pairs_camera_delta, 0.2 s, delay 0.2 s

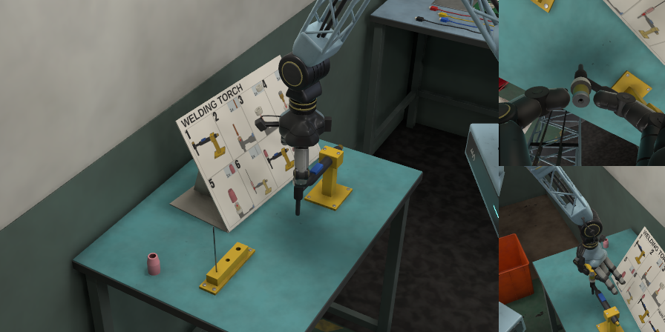R 115 18 1761, 0 81 58, 2 -58 81, 28, tips 0 -27 158, 30 123 159, 0 24 160, -30 124 157. Camera 1196, 0 -82 -57

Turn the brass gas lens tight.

position x=-1 y=+0 z=-1 rotation rx=-0.5 ry=-39.2 rz=-27.8 grip=-1 thumb thumb_x=+0 thumb_y=+0 thumb_z=+0 index index_x=+0 index_y=+2 index_z=-2 middle middle_x=+0 middle_y=+0 middle_z=+0 ring ring_x=+0 ring_y=+0 ring_z=+0
